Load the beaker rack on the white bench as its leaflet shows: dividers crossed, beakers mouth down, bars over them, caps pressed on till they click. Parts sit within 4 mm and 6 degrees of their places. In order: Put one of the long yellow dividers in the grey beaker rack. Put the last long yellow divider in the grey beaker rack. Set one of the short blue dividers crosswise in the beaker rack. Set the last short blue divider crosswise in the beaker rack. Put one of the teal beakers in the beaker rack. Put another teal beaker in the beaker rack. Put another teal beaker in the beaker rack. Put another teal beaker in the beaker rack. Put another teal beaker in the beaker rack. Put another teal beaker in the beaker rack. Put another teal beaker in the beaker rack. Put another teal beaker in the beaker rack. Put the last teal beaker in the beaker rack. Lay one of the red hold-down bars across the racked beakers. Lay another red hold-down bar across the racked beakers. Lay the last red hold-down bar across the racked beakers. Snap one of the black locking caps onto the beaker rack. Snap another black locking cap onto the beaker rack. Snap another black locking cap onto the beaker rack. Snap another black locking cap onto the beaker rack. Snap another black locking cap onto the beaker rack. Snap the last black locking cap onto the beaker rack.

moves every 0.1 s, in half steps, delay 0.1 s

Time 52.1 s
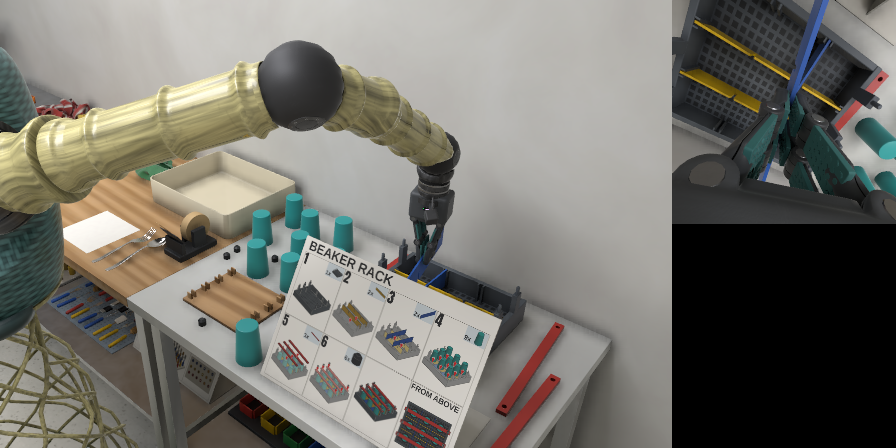C530 R560681535500600499413500549003e493564454

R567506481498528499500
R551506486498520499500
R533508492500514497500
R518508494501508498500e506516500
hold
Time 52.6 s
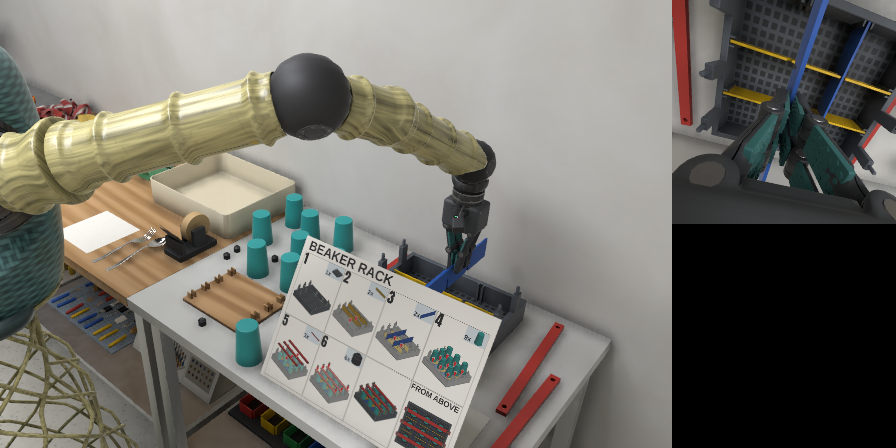C530 R573683531500600499423501564003e495569458

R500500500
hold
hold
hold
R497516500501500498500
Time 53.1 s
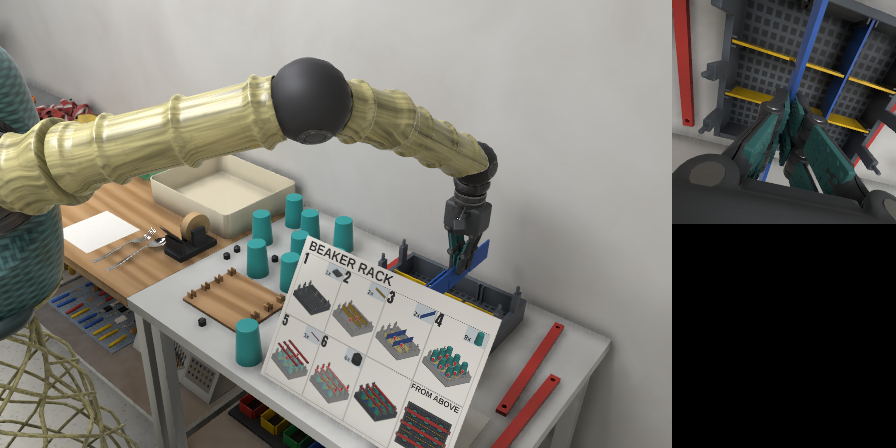C530 R573684531500600499423501564003e496569458

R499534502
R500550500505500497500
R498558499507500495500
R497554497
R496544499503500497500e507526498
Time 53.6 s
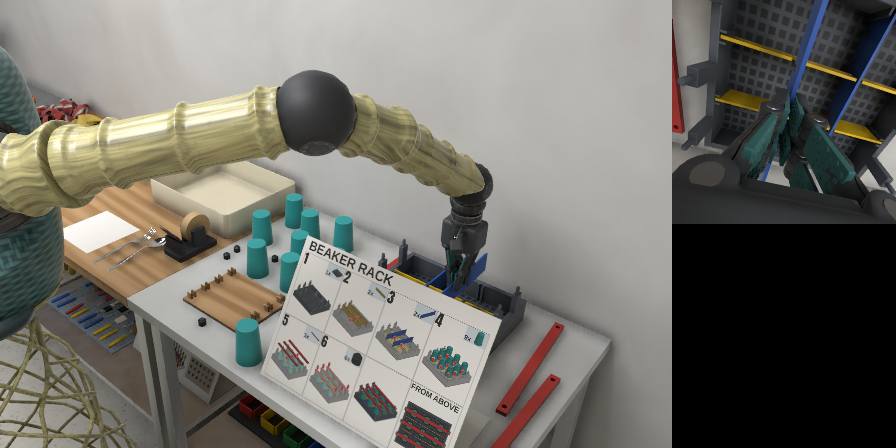C530 R573697531502600503423500563003e497575459

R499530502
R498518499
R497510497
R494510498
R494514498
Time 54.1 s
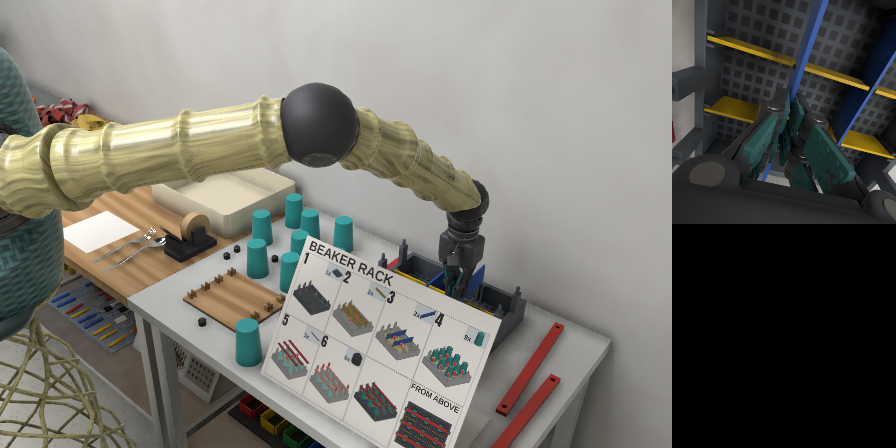C530 R573703530503600503423500563003e498578459

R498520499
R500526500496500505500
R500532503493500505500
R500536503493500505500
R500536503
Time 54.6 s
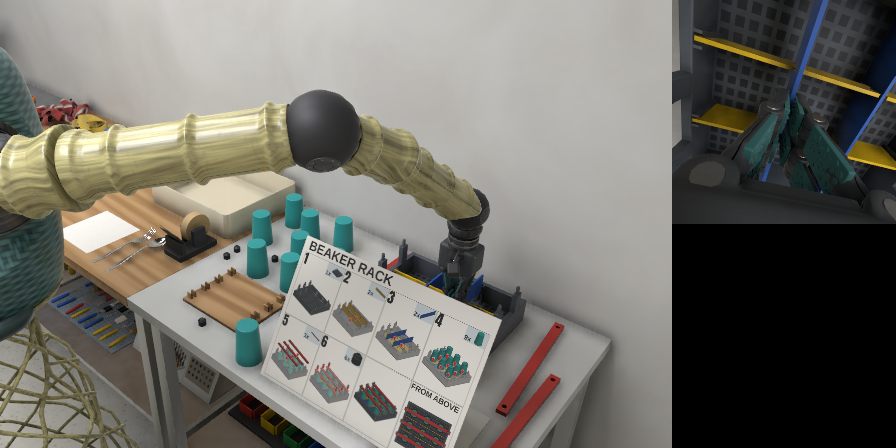C530 R573710531500600500423500563003e500583464

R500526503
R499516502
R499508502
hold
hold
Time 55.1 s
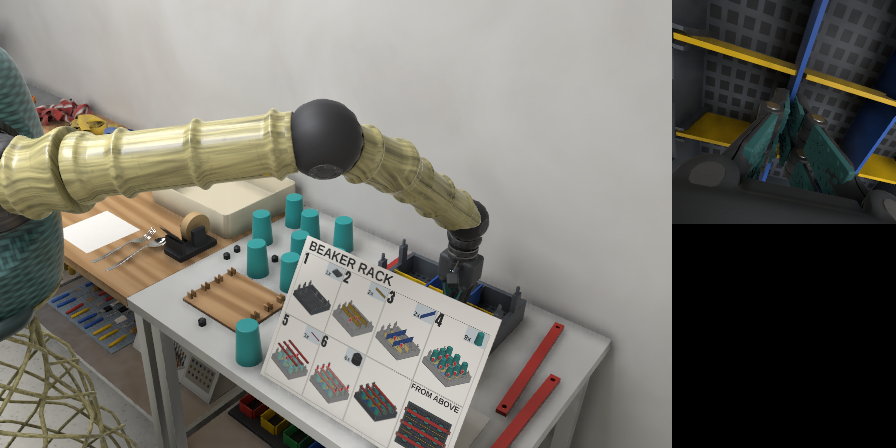C530 R573715531500600500423500563003e500586466

hold
R497498500500500500516
hold
hold
hold
hold
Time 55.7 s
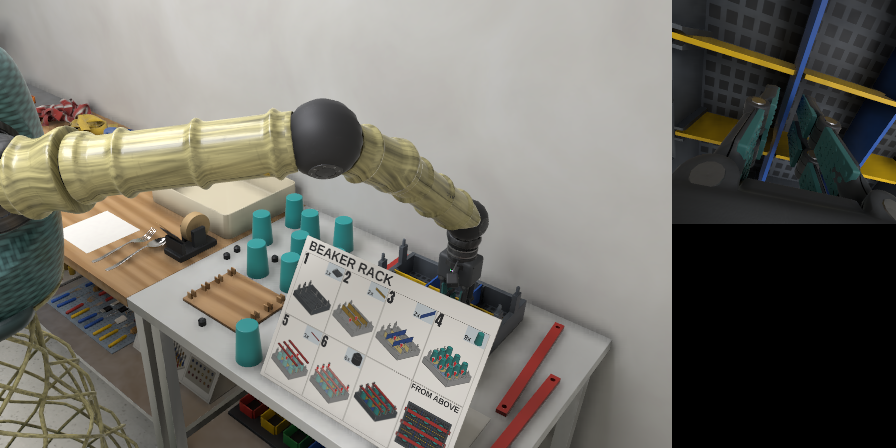C530 R573715531500600500423500563022e500586466

hold
R499478502e500492494
R497458503e496480486
R491442513500496500500e492466491
R479438527500490500540e493464496
R461440551500482500540
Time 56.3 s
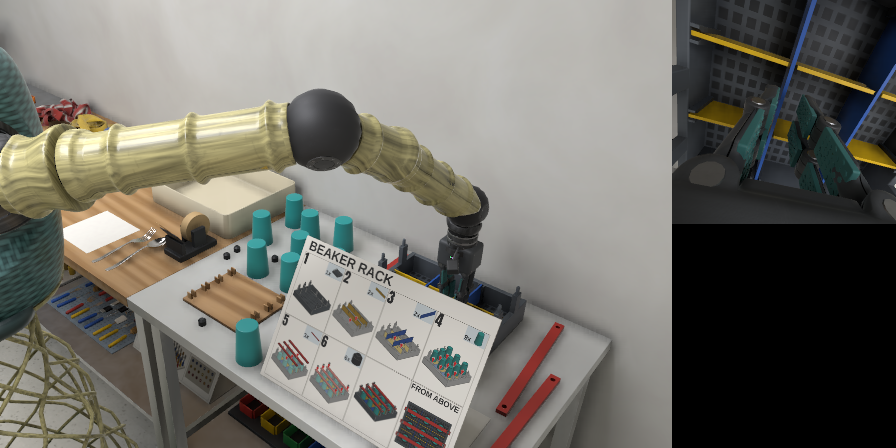C530 R571704534500600500421500561022e499580463

R449450569498474499540
R441460581497470500532
R439466587499470502500e494478537
R437474586500470500500e496484536
R437478586500470500500e493482542
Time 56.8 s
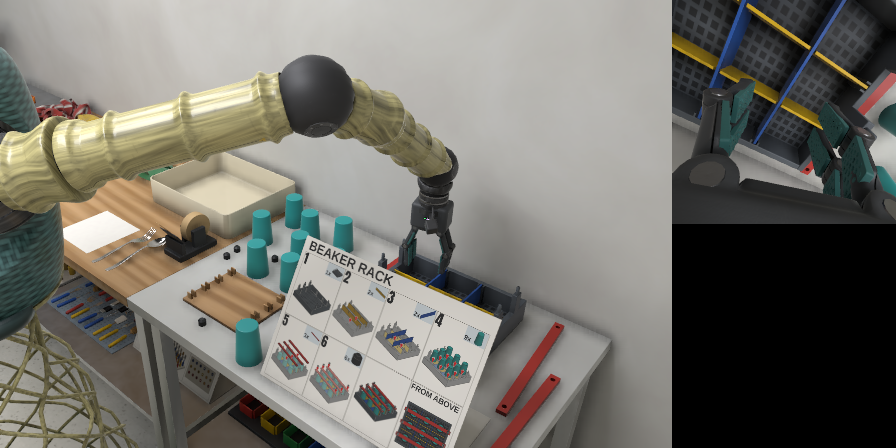C530 R556693555501600499407501537068e496571472

R436482587502470501500e494486550
R434486589502470501500e494490550
R434488589500468500500e494494553
R436490587500468500500e493496557
R436494587500468500500e492500559
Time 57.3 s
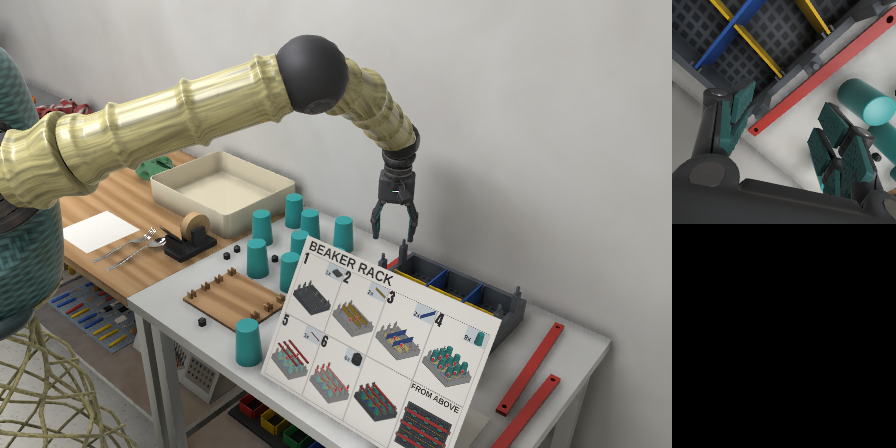C530 R538690579501600499400501508068e494568487

R434498589500470500500e492504562
R434502589500470500500e491506563
R434506589502468501500e488508566
R437512586502470501500e488516566
R444516581500472500500e488520563
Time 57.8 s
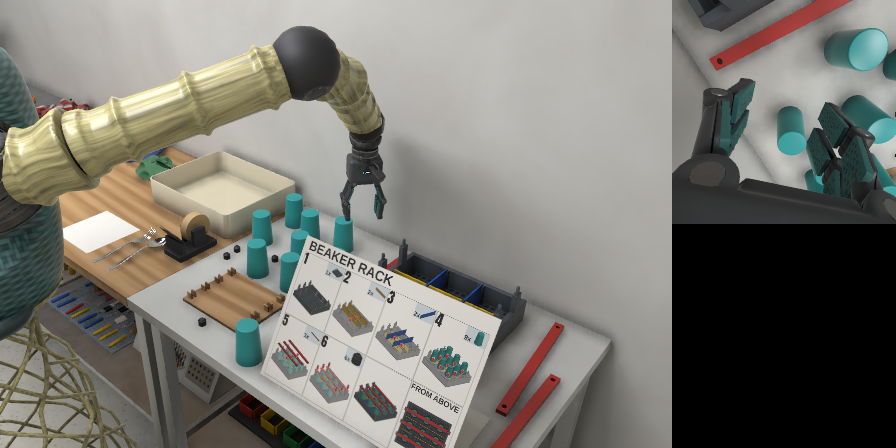C530 R520691603500600499402500479068e491570505

R454524563500476500500e490522555
R464526548500482500500e492522543
R479524527
R491520511503496500500
R497510503
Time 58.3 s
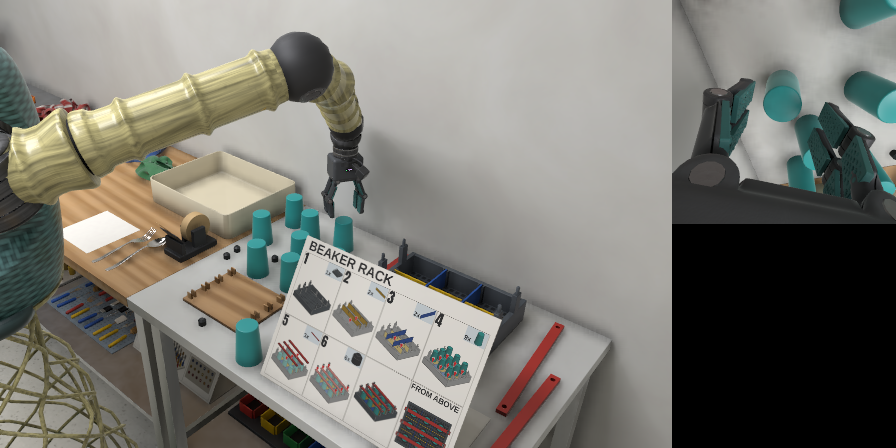C530 R512697615501600499406500465068e489575515

R500502500500500500500
hold
hold
R500516500
R503534500
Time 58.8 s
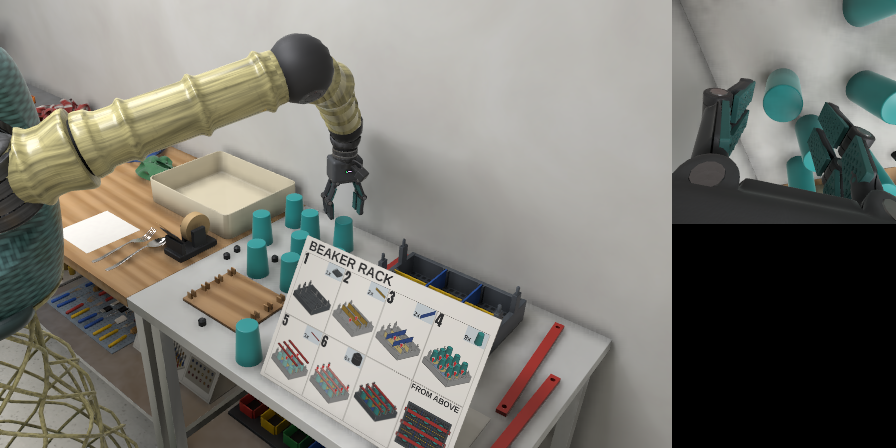C530 R512699615501600499406500465068e489576516

R503544500
R500542500
R500534500e504524501
R500526500
R500518500
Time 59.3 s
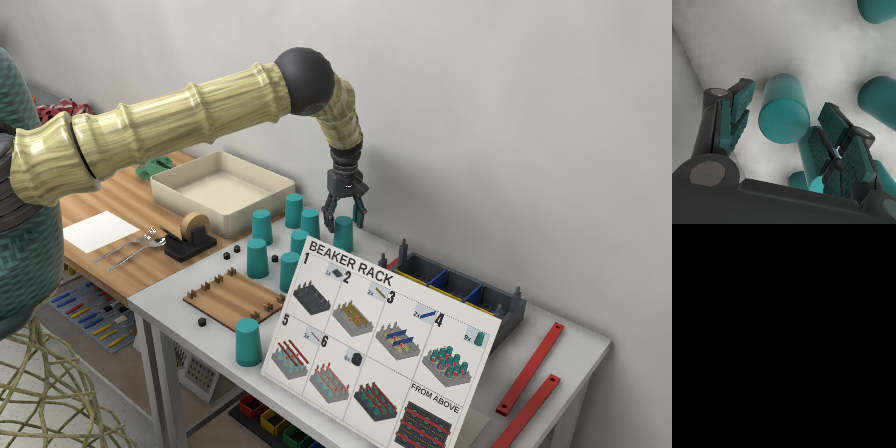C530 R512709615500600499406500465068e490583518

R499510502
R497504500
hold
R498500499500500500470
R500500500
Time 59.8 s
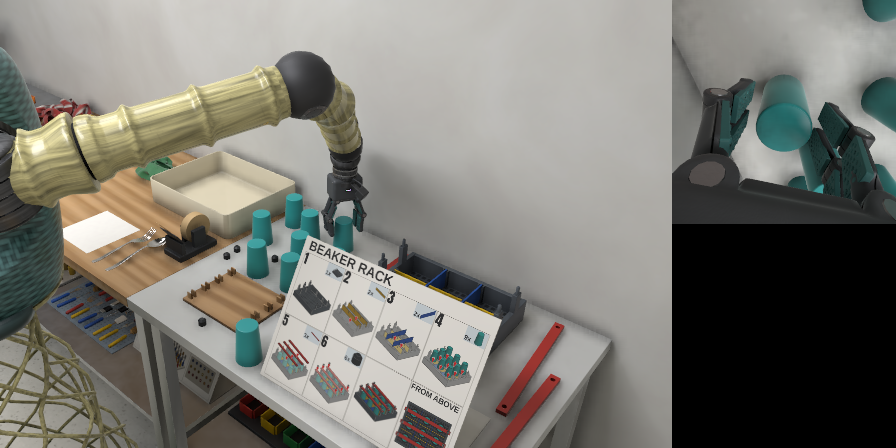C530 R512710615501600499406500465063e490584519

hold
hold
hold
hold
R500480500
R503458497
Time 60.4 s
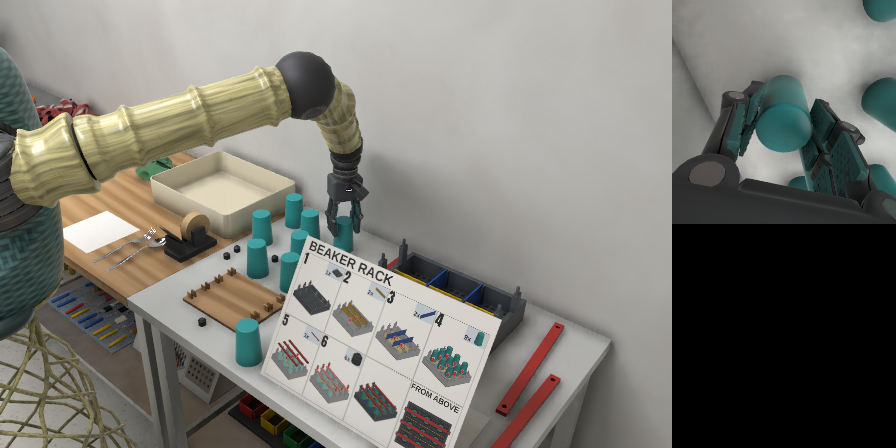C530 R512709615500600499406500465049e490583518

R516436485
R532426469e506460453
R548426454e511466441
R555434445e511470438
R561440441e511476435
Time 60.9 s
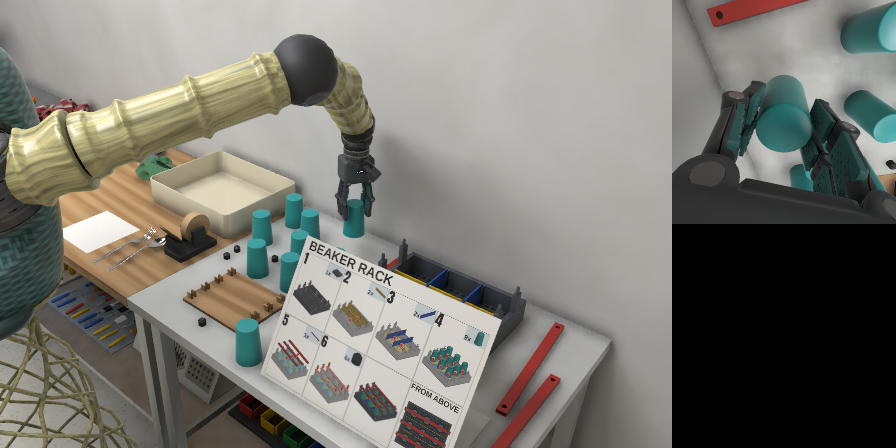C530 R522691605500600499406500466049e492572506

R565444440
R569448435
R569454435
R570460434e508496441
R571466432
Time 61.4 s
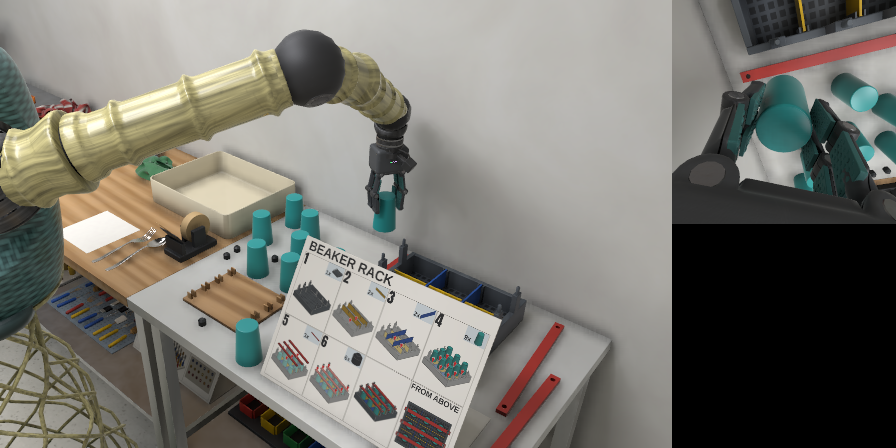C530 R541677588500600499406500465049e494569489

R570476431
R569484435
R557498446e507516467
R541512461
R521520479
